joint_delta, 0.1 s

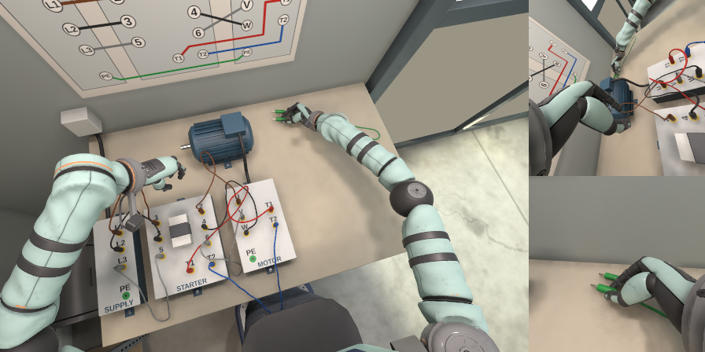R joints 83 39 -82 42 123 -21 37, 767 -157 11, 18 68 -71, 97 -25 0, 0, tips 14 30 105, 14 49 106, 5 37 60. L joints 83 70 -44 94 130 -89 14, 548 200 227, 0 0 -100, -54 84 0, 10, tips 13 -23 104, 13 -55 106, 6 -37 62. Torso joints 199. Base. Camera 331 86 781, 30 -14 -94, -27 -96 6

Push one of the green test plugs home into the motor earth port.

R499498502496501499498500t502529486i505471484m500500498 L501499500499500500500499t500500500i500500500m500500500
